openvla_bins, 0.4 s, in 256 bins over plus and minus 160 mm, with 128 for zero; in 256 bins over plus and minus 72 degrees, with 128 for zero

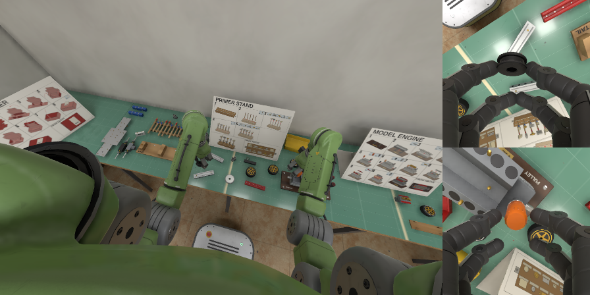R 368 106 775, 1 52 85, -91 36 -21, 29, tips 19 -22 147, 18 23 146, -18 22 146, -18 -23 146. L -88 54 736, -1 52 85, -70 -61 37, 26, tips 18 16 147, 18 -26 146, -18 -6 144, -18 7 144. Base. Camera 848, 0 -52 -85

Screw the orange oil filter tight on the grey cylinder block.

121 135 123 128 86 60 59 128 128 128 128 128 128 128 128 128 128 128 128 128 128 128 128 128 128 22 128 128 128 128 128 128 128 128 128 128 128 128 128 128 128
